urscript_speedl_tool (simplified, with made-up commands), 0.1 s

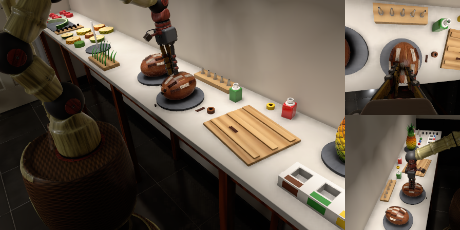R -51 520 1125, 12 99 -9, 59 -14 -79, 18. Base. Camera 1510, -6 55 83, 99 11 0

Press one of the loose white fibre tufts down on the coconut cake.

speedl(in_tool([-0.008, -0.058, -0.015, -0.24, 0.03, -0.01]), a=5)
rq_move(220)
set_base([0.000, 0.000, 0.00])
